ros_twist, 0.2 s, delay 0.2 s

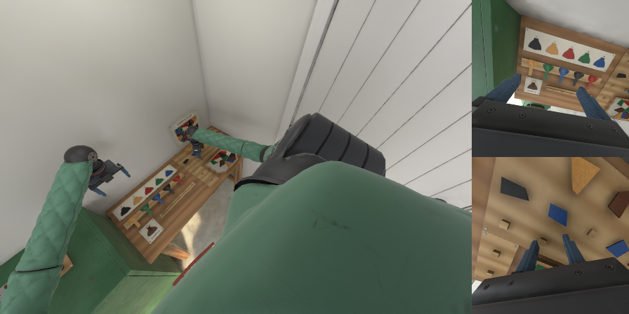R 715 -501 41, 0 0 -100, 64 -77 0, 47. L 764 -35 261, 0 0 -100, 0 -100 0, 110. Base. Camera 107 -67 930, 34 -50 -80, -83 -56 1

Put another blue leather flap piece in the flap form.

right_twist: {linear: {x: 0.033, y: 0.006, z: 0.001}, angular: {x: 0.02, y: 0.00, z: -0.16}}
right_gripper: {position: 0.047}
left_twist: {linear: {x: -0.005, y: -0.002, z: 0.003}, angular: {x: 0.00, y: 0.00, z: 0.00}}
left_gripper: {position: 0.110}
cmd_vel: {linear: {x: 0.000, y: 0.000}, angular: {z: 0.00}}
